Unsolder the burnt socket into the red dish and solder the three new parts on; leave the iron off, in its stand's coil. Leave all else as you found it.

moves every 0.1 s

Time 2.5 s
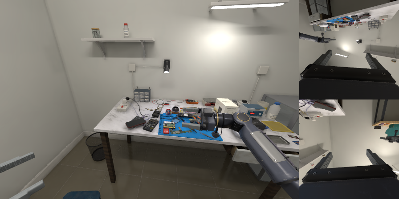C524 R542579369405507530471512405110e609603280 L420583305563507577424488563110e423549200 E464524

R500499499 L500500499
E510509
E535531
E567559
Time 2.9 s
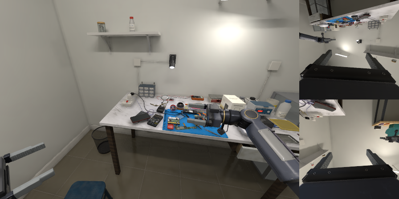C526 R544574363406507534467512406110e608599271 L420578305566507574427488567110e418544200 E468527

E593581
E600588
E585574
E554547
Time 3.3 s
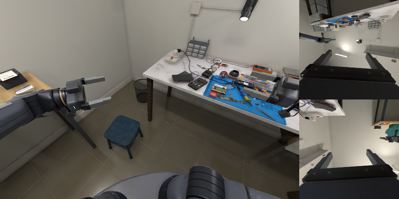C546 R593568340427507568433512427110e616592230 L456572335590507543458488590110e413538238 E491547

hold
hold
hold
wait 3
L499499500
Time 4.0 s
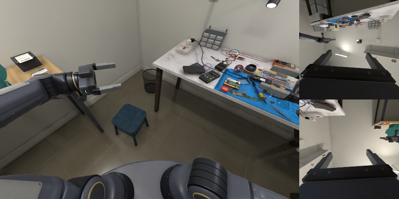C550 R607563334432507573428512432110e621588223 L469567340593507535466488593110e419533247 E494550

R499497500 L499497500
R499493500e500494500 L499493499e500494500
R499488499e500489500 L499489499e500488500
R499485499e500485499 L499485499e500483501
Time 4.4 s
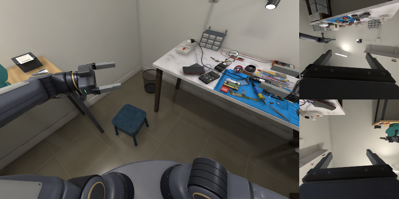C550 R607562334432507573428512432110e621587223 L469566340593507535466488593110e419532247 E494550

R499482499e500481500 L499482500e500481501
R499477500e500478500 L499478500e500479500
R499473500e500476501 L499474499e500479498
R499474499e500477501 L499474499e500479498
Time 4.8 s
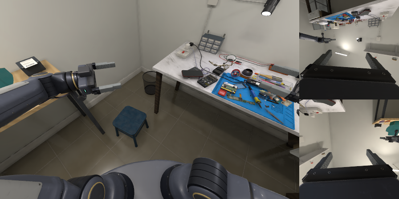C551 R604566329432507573428512432110e618591219 L466570335593507536465488593110e416537241 E494550

R500475499e500477500 L499475500e500478499
R500478500e500478500 L500478500e500479500
R499478500e500479500 L500479499e500479500
R499478499e500479500 L499478499e500479500
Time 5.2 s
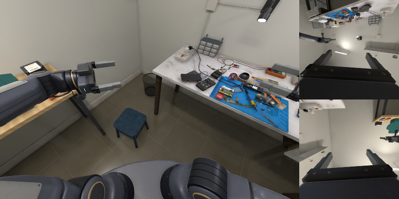C550 R608562336432507573428512432110e622587225 L471566341593507536465488593110e421534247 E494550

R499479499e500480499 L499479499e500479501
R500479499e500479500 L499479500e500479501
R499480500e500480500 L499480500e500479501
R499478500e500479500 L499479499e500479500
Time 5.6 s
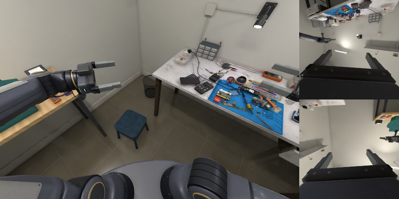C550 R608566334432507573428512432110e622592224 L470570340593507536465488593110e421538246 E494550

R499478499e500479500 L499479499e500479500
R499478499e500479500 L499478499e500479500
R499479499e500479500 L500479500e500479500
R499479499e500479500 L500480500e500479501
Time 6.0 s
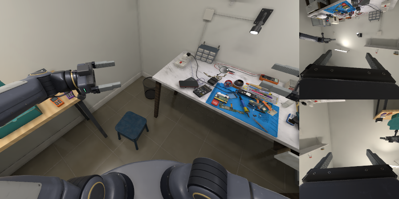C550 R605563334432507573428512432110e619588223 L468567340593507535466488593110e418535246 E494550

R499479499e500479500 L499480499e500479500
R499477500e500478500 L499477499e500479499
R499479500e500479500 L499479499e500479500
R499479500e500480500 L499480500e500479501
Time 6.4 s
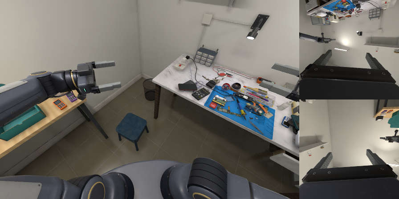C551 R605565335433507574427512433110e617590224 L468569342594507535466488593110e416537249 E494550

R499479499e500480500 L499479499e500479501
R499478499e500479500 L499478499e500479500
R499477499e500478500 L499477499e500479500
R500477499e500478500 L499478500e500479500
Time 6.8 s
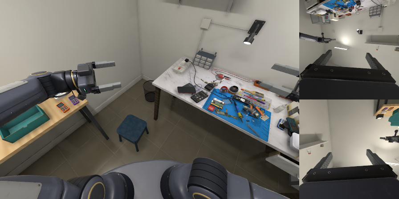C549 R604560336433507574427512433110e617585225 L467564343594507534467488594110e416532250 E494550

R499479499e500480500 L499480500e500479501
R499479500e500480500 L499480499e500479501
R499479500e500480500 L499479499e500479500
R499480499e500480500 L499480499e500479501
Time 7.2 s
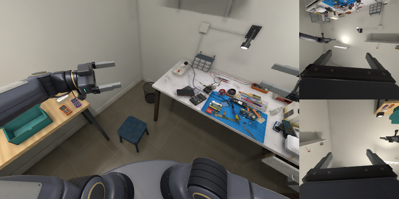C551 R607564335433507573427512432110e620589224 L469568341593507535466488593110e419536248 E494550

R499484499e500482498 L499484499e500479502
R499488499e500486499 L499488499e500483502
R499493499 L499493500e500491501
hold
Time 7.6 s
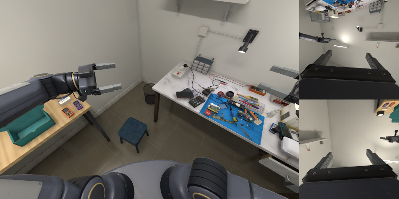C550 R606565333433507574427512433110e619589222 L469569341594507534467488593110e418535248 E494550

hold
hold
hold
L499499499
B501499496
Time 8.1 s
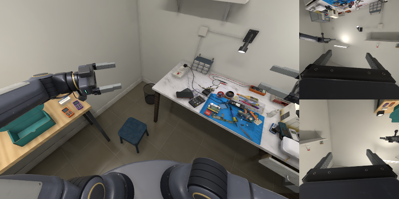C550 R606565333433507574427512433110e619589222 L469569341594507534467488593110e418535248 E494550

B505498486
R500499500 B511495472
B516493459
B520491447
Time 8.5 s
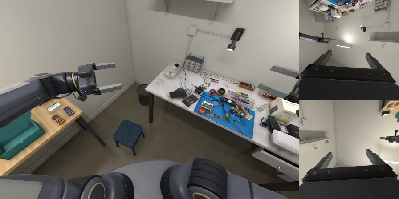C550 R610564331434507575426512434110e621589221 L473568340594507533468488594110e420534245 E494550

B523489437
B526487431
B527486426
B528486424
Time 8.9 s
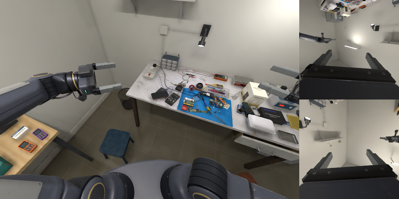C549 R613564333436507576424512436110e622589223 L476568345595507531470488595110e421534250 E494550

B527487427
B526487431
B523488437
B520490446
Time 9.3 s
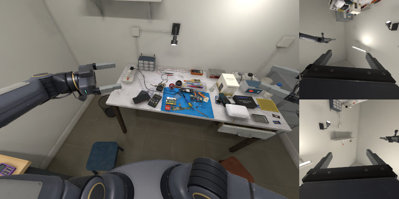C550 R607564335434507575426512434110e618589224 L470568344594507533468488594110e417534249 E494550

B516493456
B511495469
B506497484
B505499494
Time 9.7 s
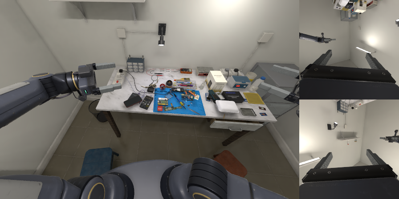C550 R607566333433507574427512433110e620590222 L470570340594507535466488593110e419536247 E494550

B512501496
B524501491
B537500486
B548499482
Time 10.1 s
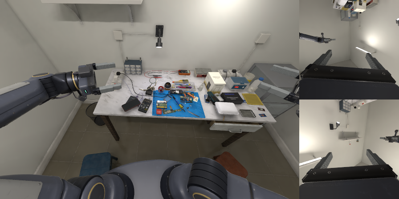C550 R607566334434507574426512433110e620591221 L470570342594507534467488594110e419537247 E494550

B556499479
B561499476
B563500475
B564500475
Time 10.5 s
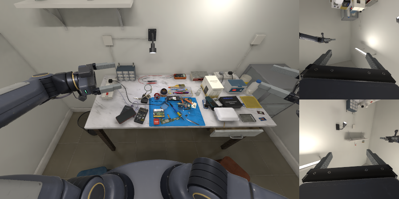C549 R607564340432507573428512431110e623589227 L470568344593507536465488593110e421535246 E494550

B561499477
B554499479
B547500482
B535500486
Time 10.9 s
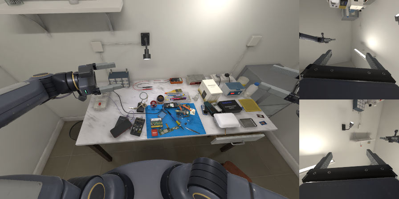C550 R605566336432507573428512432110e620590223 L468569342593507536465488593110e418535246 E494550

B523500491
hold
hold
hold
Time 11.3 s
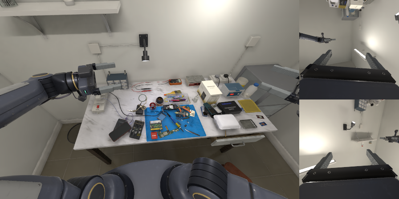C550 R606564335433507574427512432110e619589224 L469568341593507535466488593110e418535249 E494550

hold
hold
hold
hold
hold
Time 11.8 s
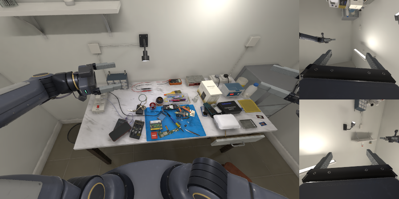C550 R606564336433507574427512432110e619589225 L468568343593507535466488593110e418535250 E494550

R496502500500500497480 L496504501501501502460
R493506501500499494500 L492510503502503505460
R488512502500498489500 L487517507505506508460
R484518504500498485500 L482524510507508511460
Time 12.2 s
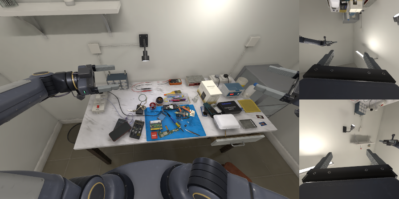C550 R604566337432511573429517432110e619587226 L466571344594511532470484594095e418535255 E494550

R482521505499498482500 L479529512507509513460
R481522504499498481500 L477531513508509515460
R481522504500497481500e496490501 L477531513508509515460
R482521504500497481500e496489502 L478530512508509515460
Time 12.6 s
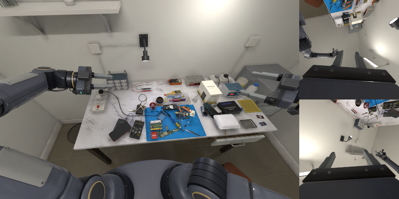C550 R596577339436531570440536429090e617583225 L457585350593529521489467594030e417537267 E494550

R482521504499497481500e495487502 L477531512508510515470
R482521504499498481500e494486501 L477530512508509514500
R482522504500498481500e493485501 L477530513508509515500
R483521503500497481500e491483502 L477530513508509515500
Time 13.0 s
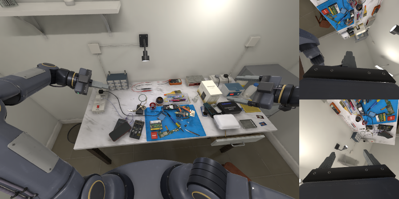C550 R588587342445549568455551427090e615577226 L447599356587548512511456589000e415541279 E494550

R484520503499497481500e490481503 L477530513507509515500
R483521504499498481500e490480504 L476530513508509515500
R483521504500498481500 L476529513508509515500
R483521504500497481500 L475530513508510515500
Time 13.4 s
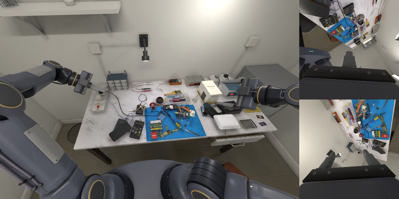C550 R581596344459563566474561425090e610569227 L437612362576564507533451581000e415546288 E494550

R484520504500497481500 L476530514508510515500
R484519504500497482500 L476530514508509515500
R484520503499497482500 L476529513508509514500
R483520503499496483500e483477515 L476528513508509514500
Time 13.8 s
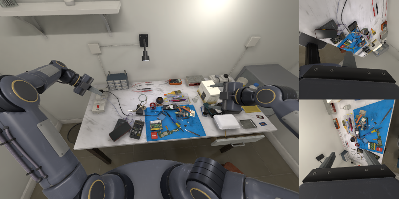C550 R574605346475573564495565424090e603558231 L426625368561579506555452569000e415551296 E494550

R482521504499495483500e483477518 L475529515509509515500
R483520504499495484500e481477520 L476529515508509515500
R482520504499494484500e480476522 L476529514508509515500
R481521504499493485500 L475529515508509515500
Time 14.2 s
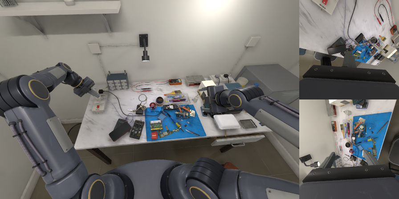C550 R567614348489579561517562423090e595547240 L416638375544589508573459554000e415555302 E494550

R480521504499492486500 L475528515508509515500
R480521505499491487500 L475528515508509515500
R480521505499490488500 L475527515509509515500
R480522504499489488500 L475527515509509515500
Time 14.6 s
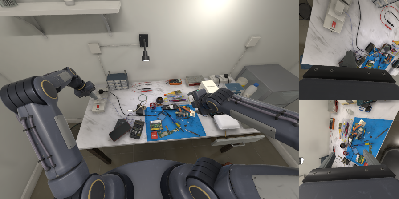C550 R558624351497581559539555426090e585539252 L405651382525596515588471538000e416560307 E494550

R479522504499488489500 L475527515508510515500
R478522505498488490500 L476527515508509515500
R477523505498487490500 L476527516508509515500
R477523505498486491500 L477526516508509515500
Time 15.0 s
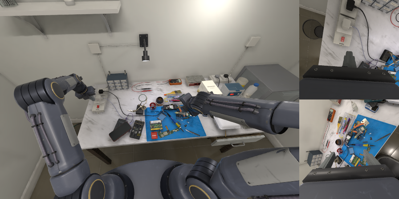C550 R549634353500583556560545434090e574534266 L394663389506597524597488523000e416566312 E494550

R477523505497485492500 L480527515507508513500
R476524506497485493500 L483527514506507511500
R476524505497484494500 L487527514504504507500
R476524504496483494500 L492527513503502504500
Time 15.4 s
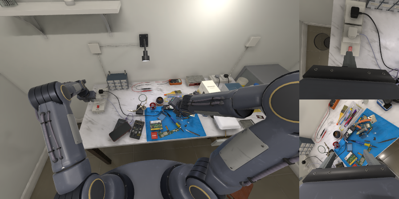C550 R539644356497585552578534448090e561533280 L387675395494595532599502512000e415574317 E494550

R475525505495483494500 L496527511502501503500
R475525505495483494500 L499525510
R475526504495482495500 L500519508
R475525504495483495500 L500511504
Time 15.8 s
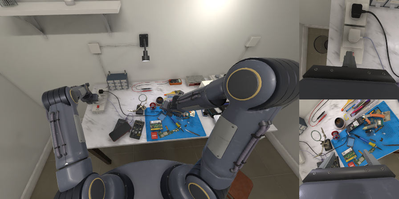C550 R528656358492590544592523468090e552537295 L386686400492594533599504511000e415584322 E494550

R475525504494483495500 L501504501
R476525504494482495500
R477525505495482495500
R477525505495483495500
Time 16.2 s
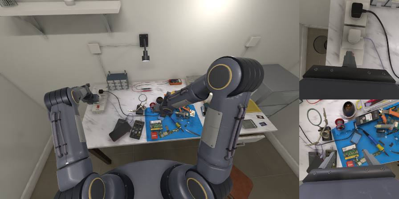C550 R517667360490594534599514492090e550545309 L386687401492594533599504512000e415585322 E494550

R479526505496485495500
R483526506497488496500
R488526508498491498500
R493527509498495499500
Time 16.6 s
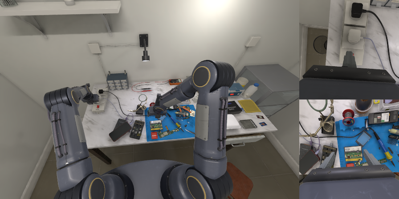C550 R509678364490596527599508510090e546555321 L386687400492594533599504512000e415585322 E494550

R496527510499498499500
R498525510
R500519507
R500510504
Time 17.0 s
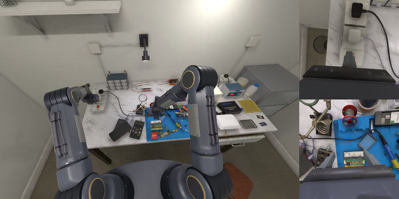C550 R508689368490596525599507512090e541563328 L386687400492594533599504512000e415585322 E494550

R500505501
hold
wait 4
R501499499
L501498498
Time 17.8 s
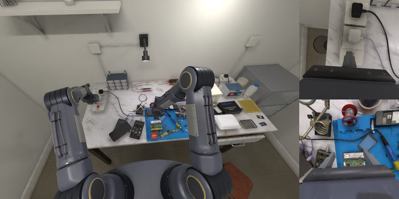C550 R508690368490596525599507511090e540564328 L386687400492594533599504512000e415585322 E494550

R501499498
R501499498
hold
hold
